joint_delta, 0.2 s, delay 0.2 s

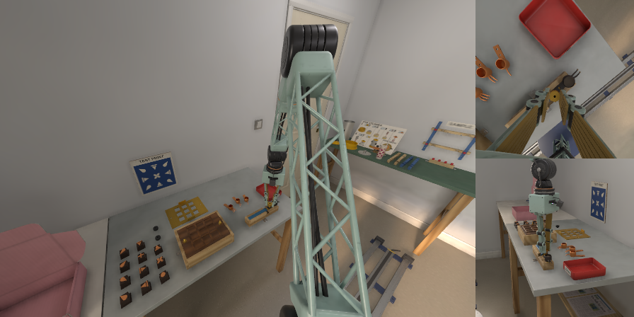R joints 37 40 118 0 23 -168, 564 -407 89, 0 0 -100, -76 -65 0, 23. Torso joints 145. Camera 56 161 801, 74 -48 -48, -54 -84 0

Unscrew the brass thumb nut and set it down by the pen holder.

R500494499500507504498
